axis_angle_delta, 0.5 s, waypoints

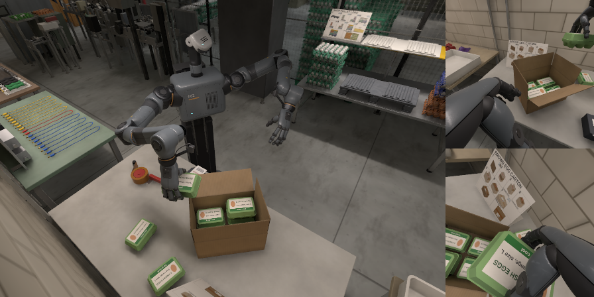R 625 -274 424, -31 29 -91, 76 -49 -42, 90, tips 16 -11 122, 28 95 125, 6 96 125, -17 96 122. L 478 227 410, -28 -47 -84, -94 32 14, 96, tips 17 13 122, 29 -105 124, 6 -107 125, -18 -107 121. Base. Camera 1227 -320 1154, -68 26 -68, 39 92 -4

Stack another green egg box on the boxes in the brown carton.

right position: 4.3 10.1 -5.0; rotation: -0.25 -0.29 0.93 10.5; gripper: 7.5; thumb: 0.2 2.4 0.4; index: -0.1 -1.7 0.1; middle: 0.0 -1.0 0.0; ring: -0.1 -0.5 0.1
left position: -0.1 0.0 0.0; thumb: 0.0 0.0 0.1; index: 0.1 -0.2 0.0; middle: 0.0 0.0 0.0; ring: 0.0 0.1 -0.1
base: 0.0 0.0 0.0
